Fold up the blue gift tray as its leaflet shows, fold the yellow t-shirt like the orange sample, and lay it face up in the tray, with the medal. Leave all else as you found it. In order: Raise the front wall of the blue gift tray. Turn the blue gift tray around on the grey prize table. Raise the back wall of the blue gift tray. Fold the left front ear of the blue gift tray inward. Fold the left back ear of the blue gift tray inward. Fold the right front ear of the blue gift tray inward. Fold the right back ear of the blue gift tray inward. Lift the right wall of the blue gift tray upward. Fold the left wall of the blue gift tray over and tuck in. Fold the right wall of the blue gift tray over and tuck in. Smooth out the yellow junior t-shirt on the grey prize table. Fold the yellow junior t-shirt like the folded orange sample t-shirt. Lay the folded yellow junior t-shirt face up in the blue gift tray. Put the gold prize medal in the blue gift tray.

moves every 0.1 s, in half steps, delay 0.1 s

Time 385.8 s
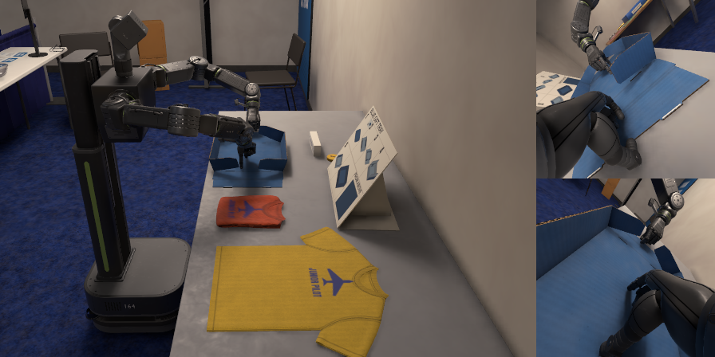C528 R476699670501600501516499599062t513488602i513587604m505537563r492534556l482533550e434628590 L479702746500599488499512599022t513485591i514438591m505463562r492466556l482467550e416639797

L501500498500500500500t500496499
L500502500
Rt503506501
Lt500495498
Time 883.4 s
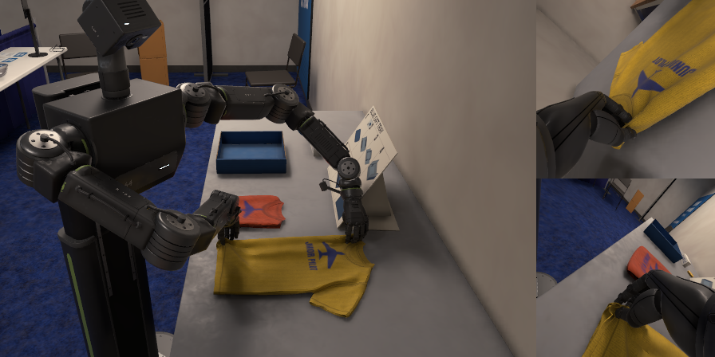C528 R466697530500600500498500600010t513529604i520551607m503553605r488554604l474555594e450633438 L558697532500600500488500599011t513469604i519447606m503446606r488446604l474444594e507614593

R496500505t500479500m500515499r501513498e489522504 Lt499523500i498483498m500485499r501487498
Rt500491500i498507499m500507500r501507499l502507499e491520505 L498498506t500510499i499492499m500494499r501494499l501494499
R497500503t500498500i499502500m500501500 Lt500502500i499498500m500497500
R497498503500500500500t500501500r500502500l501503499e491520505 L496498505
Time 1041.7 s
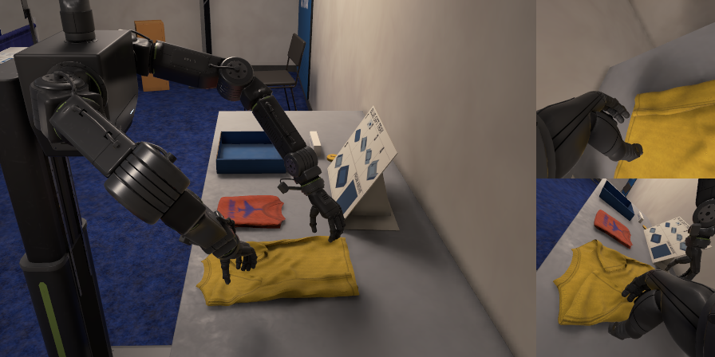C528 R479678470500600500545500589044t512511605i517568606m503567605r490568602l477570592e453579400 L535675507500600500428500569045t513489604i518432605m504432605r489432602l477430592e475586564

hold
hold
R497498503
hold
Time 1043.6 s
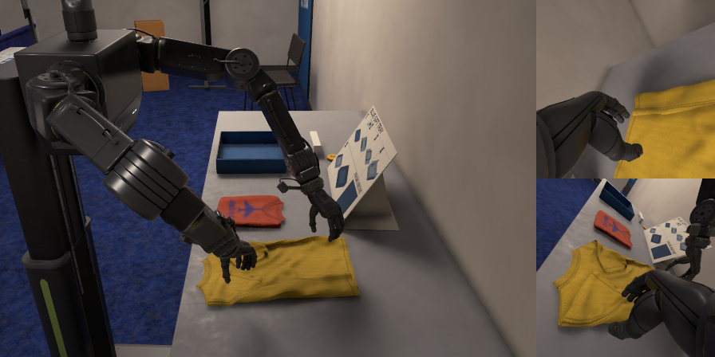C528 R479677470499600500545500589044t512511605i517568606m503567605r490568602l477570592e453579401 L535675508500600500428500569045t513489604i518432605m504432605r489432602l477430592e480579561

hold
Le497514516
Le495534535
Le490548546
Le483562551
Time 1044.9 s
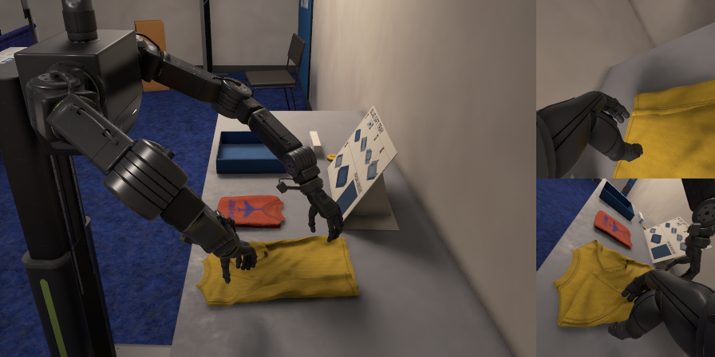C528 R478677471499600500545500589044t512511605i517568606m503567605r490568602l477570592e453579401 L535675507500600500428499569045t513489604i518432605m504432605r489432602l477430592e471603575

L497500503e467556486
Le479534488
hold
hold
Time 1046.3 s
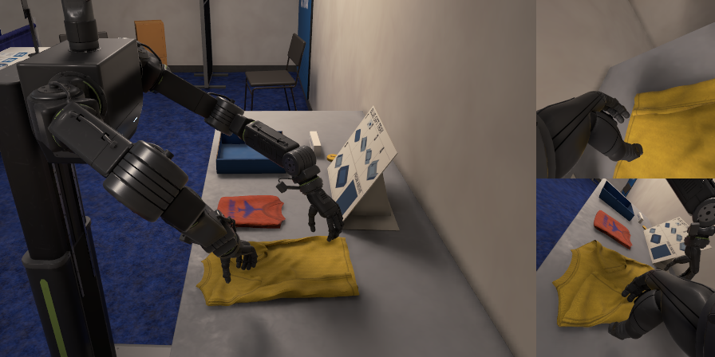C528 R479677470500600500545500589044t512511605i517568606m503567605r490568602l477570592e453579401 L535675508500600500428500569045t513489604i518432605m504432605r489432602l477430592e466618576

Re502502501 L499498502e509532510
R497500503e498506499 Le509528508
Re494510498 Le508524506
Re495510496 Le506518502
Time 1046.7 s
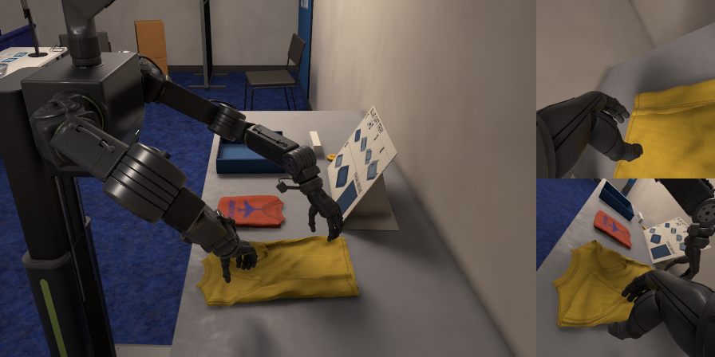C528 R479677471500600500545500589044t512511605i517568606m503567605r490568602l477570592e452580400 L535675508500600500428500569045t513489604i518432605m504432605r489432602l477430592e467624578

R497500500 L496500502
hold
hold
hold
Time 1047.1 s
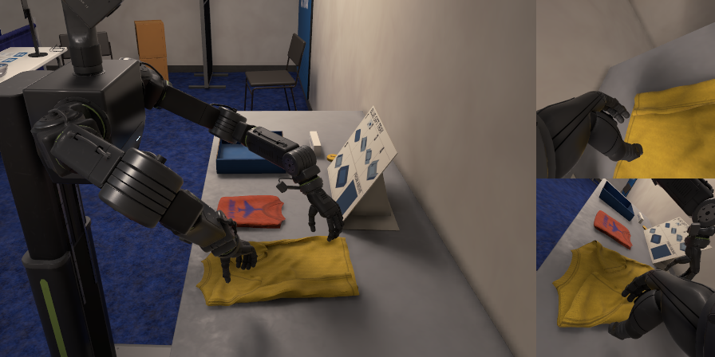C528 R479677471500600500545500589044t512511605i517568606m503567605r490568602l477570592e451581399 L535675508500600500428500569045t513489604i518432605m504432605r489432602l477430592e468626579

hold
Re497508497
Re486520486
Re474536475
Re468548473 L499498502e500502497
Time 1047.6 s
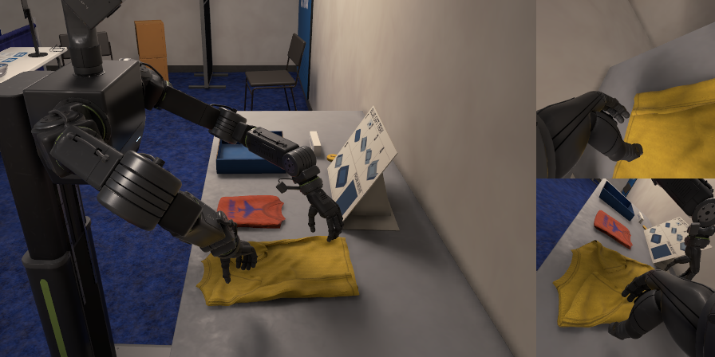C528 R479677471499600500545500589044t512511605i517568606m503567605r490568602l477570592e450583398 L535675508500600500428500569045t513489604i518432605m504432605r489432602l477430592e468626579

Re461558472 Le503500497
Re458560473
Re457564477
Re456566481
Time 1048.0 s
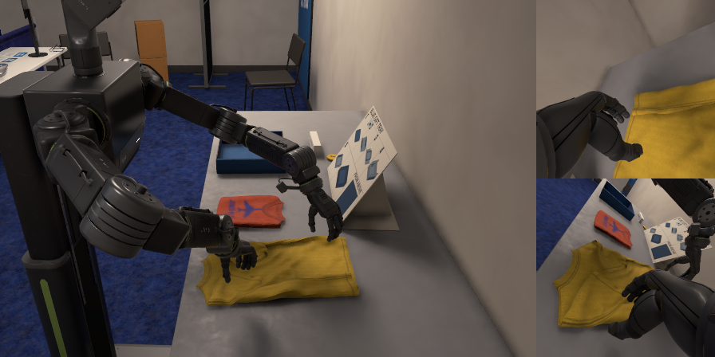C528 R479677471499600500545501589044t512511605i517568606m503567605r490568602l477570592e444592393 L535675508500600500428500569045t513489604i518432605m504432605r489432602l477430592e468626579

Re455570486
Re455570491
R497500500e457566495
Re459564500
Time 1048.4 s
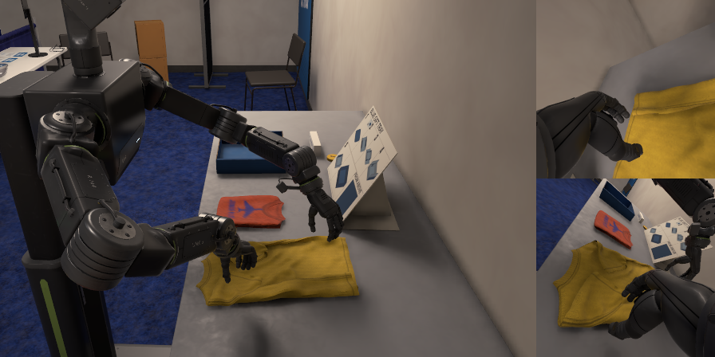C528 R478677471499600500545501589044t512511605i517568606m503567605r490568602l477570592e434606390 L535675508500600500428500569045t513489604i518432605m504432605r489432602l477430592e468626579

Re465556502
hold
hold
hold
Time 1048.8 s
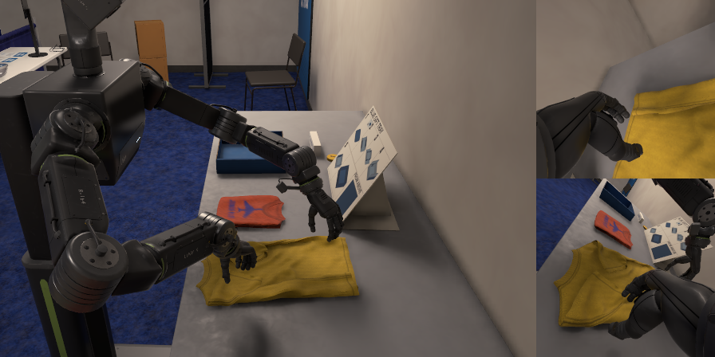C528 R478677471499600500545500589044t512511605i517568606m503567605r490568602l477570592e429613390 L535675508500600500428500569045t513489604i518432605m504432605r489432602l477430592e468626579

hold
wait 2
R499498502500498500500 L496498505 B500500498
R499498504 L496498507500498500500 B501501496
R499500507500498500500 L495498512 B501501495
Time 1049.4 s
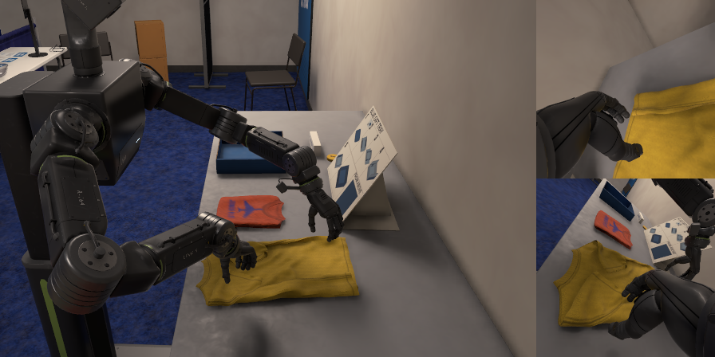C528 R478677470499600500545500589044t512511605i517568606m503567605r490568602l477570592e429613390 L535675507500600500428500569045t513489604i518432605m504432605r489432602l477430592e468626579

R501500511500498500500 L497500516500496500500 B501501494
R501500511500496500500 L496500520500496500500 B501501492
R500498513500494500500 L494498523500496500500 B501502490
R500498516498494499500 L494498526500494500500 B501502489
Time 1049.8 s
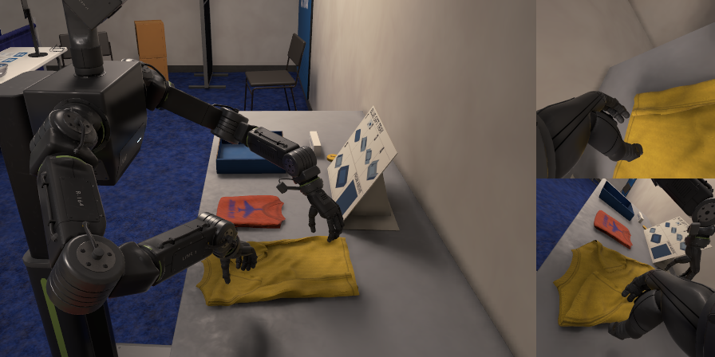C528 R479677470499600500545500589044t512511605i517568606m503567605r490568602l477570592e428614390 L535675507500600500428500569045t513489604i518432605m504432605r489432602l477430592e469627580

R502498517498494499500 L494498529500494500500 B502502488
R503498518500494500500 L494498532500494500500 B502502486
R505498519500492500500 L493500533500492500500 B502502485
R503498521500492500500 L493500536500492500500 B503502484
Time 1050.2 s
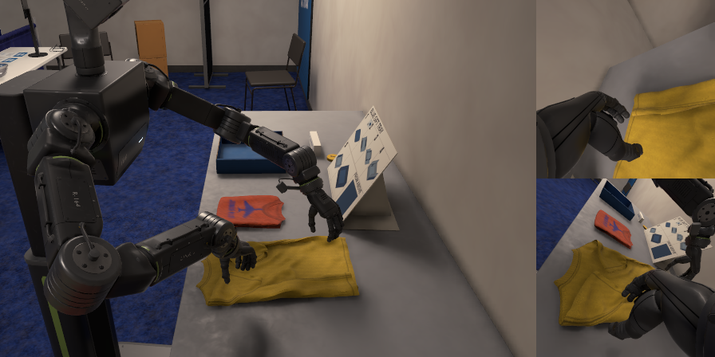C528 R478677470499600500545500589044t512511605i517568606m503567605r490568602l477570592e427615391 L535675507500600500428500570045t513489604i518432605m504432605r489432602l477430592e471627582

R502500523500492500500 L491498539500492500500 B503503482
R502500525500492500500 L491498542500492500500 B503503481
R504500527500490500500 L491498545500490500500 B503503480
R503498528500490500500 L492498548500490500500 B503503480
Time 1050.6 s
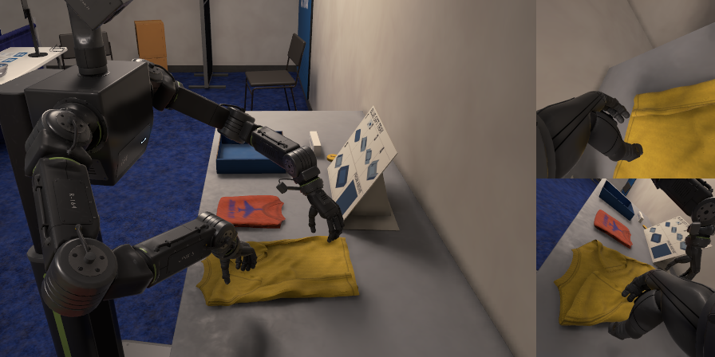C528 R478677470499600500546501589044t512511605i517568606m503567605r490568602l477570592e425616392 L535675507500600500428500570045t513489604i518432605m504432605r489432602l477430592e474627584

R505498528500490500500 L490500549500490500500 B503503479
R504498529500490500500 L489500551500488500500 B503503478
R504498529500488500500 L489500551500488500500 B503504477
R504500529501488498500 L488500552500488500500 B504504476
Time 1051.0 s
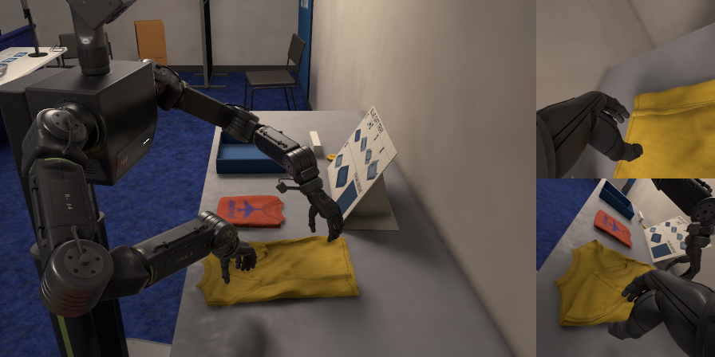C528 R478677470499600500545501589044t512511605i517568606m503567605r490568602l477570592e422618394 L535675507500600500428500569045t513489604i518432605m504432605r489432602l477430592e478628587

R506500531500488500500 L489498554500488500500 B504504476
R506500531500488500500 L491498555500488500500 B504504475
R506498531500488500500 L491500555502488501500 B504504475
R504498532500488497500 L490498556500488500500 B504504475
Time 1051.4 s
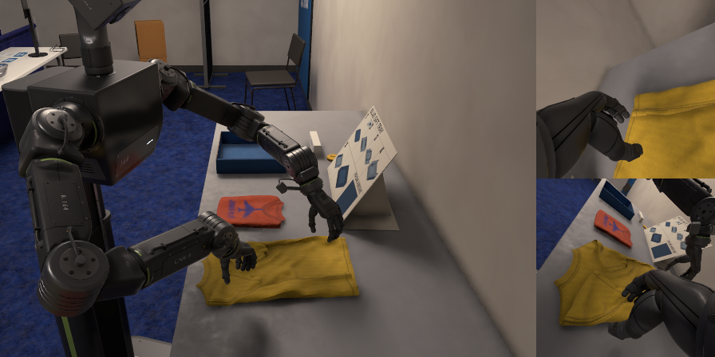C528 R478677470499600500545500589044t512511605i517568606m503567605r490568602l477570592e420620395 L535675507500600500428500569045t513489604i518432605m504432605r489432602l477430592e482627590

R506498531498488499500 L488500555500488500500 B503504475
R504498532500488500500 L488498555500488500500 B503504475
R504498532500488500500 L488498555500488500500e484484544 B504503475
R504498532500488500500 L488500555502488501500 B504503476
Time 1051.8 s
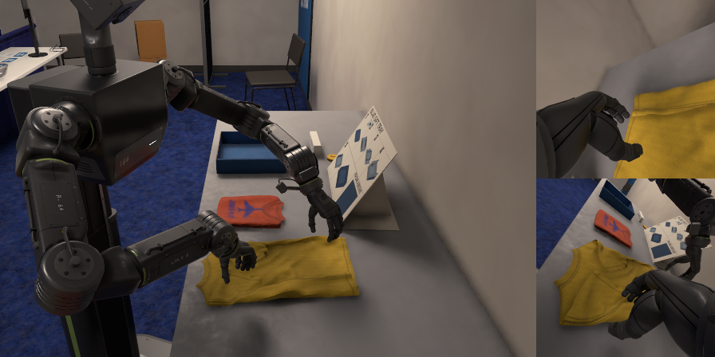C528 R478677470499600500546501589044t512511605i517568606m503567605r490568602l477570592e418621397 L535675507500600500428500569045t513489604i518432605m504432605r489432602l477430592e485626591

R507500529500488500500 L489500554502488501500 B504504476
R507500529500488500500 L488500552502488501500 B504504476
R506498531500488500500 L489498554500488500500 B503504476
R504498529500488500500 L491498552500488500500 B503503477
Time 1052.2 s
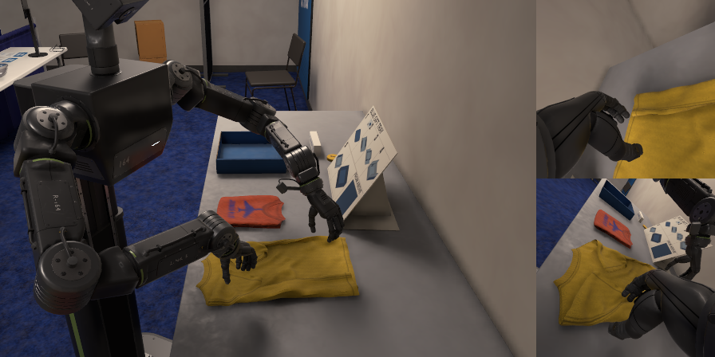C528 R479677470499600500545501589044t512511605i517568606m503567605r490568602l477570592e416623399 L535675507500600500428500569045t513489604i518432605m504432605r489432602l477430592e491623594

R503498528501488498500 L489498551500490500500 B503503478
R504500527501490498500 L490498546500490500500 B503503479
R505500525501490498500 L490500544500490500500 B503504480
R504498524500490500500 L491498542500490500500 B503503481
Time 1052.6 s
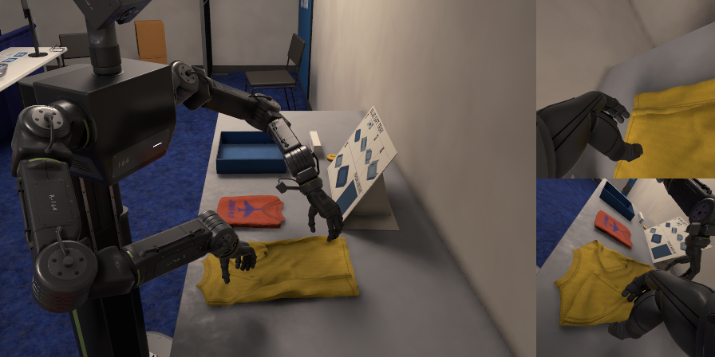C528 R478677470499600500545500589044t512511605i517568606m503567605r490568602l477570592e414624401 L535675507500600500428500569045t513489604i518432605m504432605r489432602l477430592e495620595

R504498524500490500500 L491500542500490500500 B503503482
R502498523500492500500 L492498538500492500500 B503503483
R502500520500492500500 L492498535500492500500 B502503484
R502500520500492500500 L493498533500494500500 B502502485
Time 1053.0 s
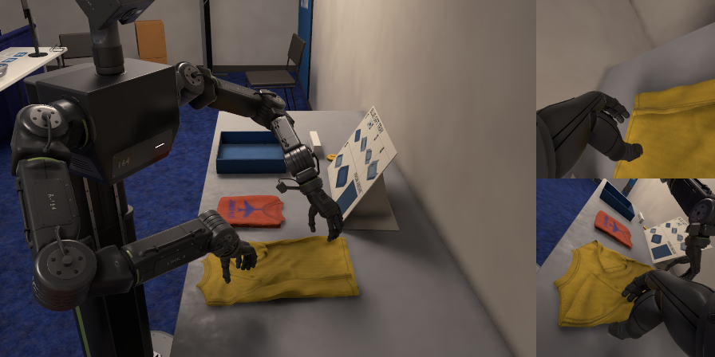C528 R479677471499600500545500589044t512511605i517568606m503567605r490568602l477570592e413624402 L535675508500600500428500569045t513489604i518432605m504432605r489432602l477430592e497618596

R502498517 L492500532502494501500 B502502486
R500498516500494500500 L491498526502494501500 B502502488
R501500511 L494498523500494500500 B502501490
R501500511498494499500 L496498520500494500500 B501501491
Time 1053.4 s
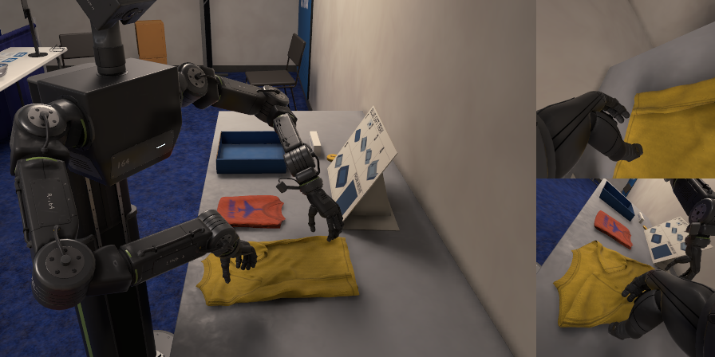C528 R479677471499600500545500589044t512511605i517568606m503567605r490568602l477570592e412625404 L535675508500600500428500569045t513489604i518432605m504432605r489432602l477430592e500615596

R500498510 L496498517 B501501492
R498498509 L494498513 B501501494
R498498506500498500500 L495498509500498500500 B501501496
L498500506 B500501497
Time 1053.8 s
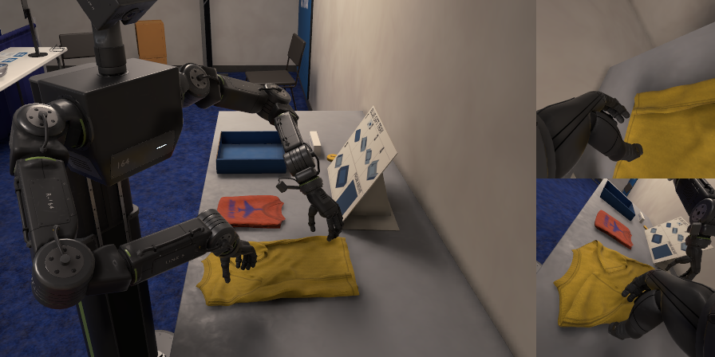C528 R479677471499600499545501589044t512511605i517568606m503567605r490568602l477570592e412625404 L534675508500600500428500569045t513489604i518432605m504432605r489432602l477430592e501613596

hold
hold
L496498502
hold
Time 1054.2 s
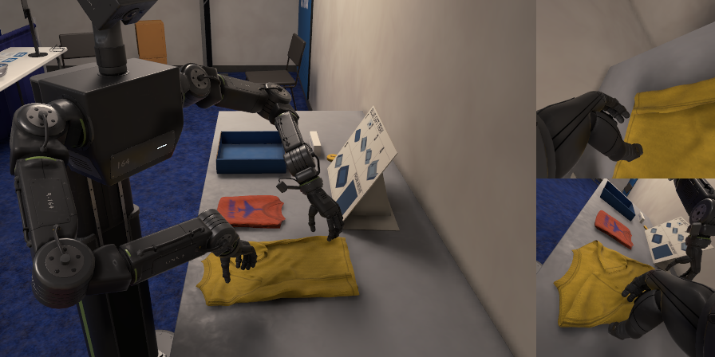C528 R479677471499600500545501589044t512511605i517568606m503567605r490568602l477570592e412625405 L535675508500600500428500569045t513489604i518432605m504432605r489432602l477430592e502613596

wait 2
R494500516500492500500 L509502489500512500500
R490502534500482500500 L519504480500526500500
R489504545500474500500 L529506472500536500500
R489504548501474498500 L531506469500538500500
